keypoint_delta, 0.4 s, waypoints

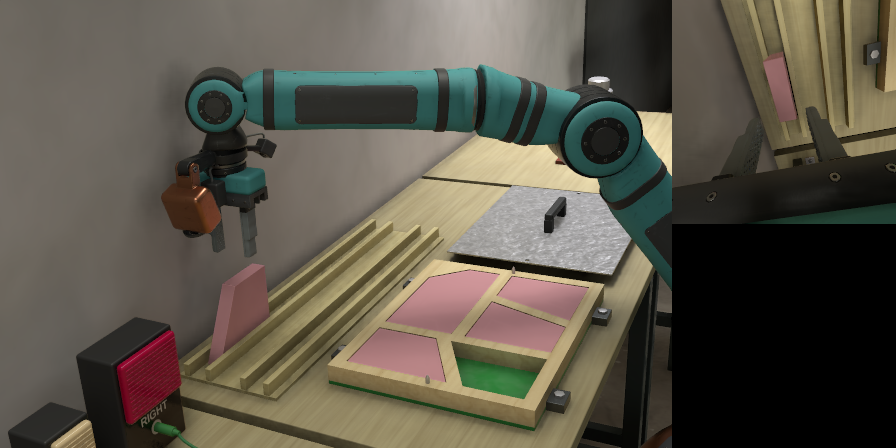R -186 482 1197, 0 100 0, 88 0 -48, 47. Base. Camera 646, -2 36 93, 100 6 0

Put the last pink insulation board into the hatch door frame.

R500570501500501499500501500
